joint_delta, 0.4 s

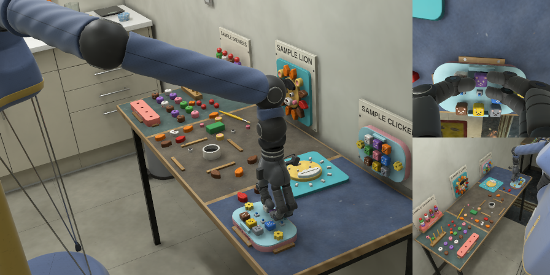R joints 102 97 -131 67 -65 8 172, 326 -1047 844, -4 0 -100, -33 -94 1, 17, tips 0 -21 158, 15 18 161, -15 18 160. Torso joints 818. Base. Camera -620 -1880 1735, 59 67 -45, 71 -70 -11

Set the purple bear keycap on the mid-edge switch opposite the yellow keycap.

R499499498501503498503504t500497500i500503500m500503500 B500500500
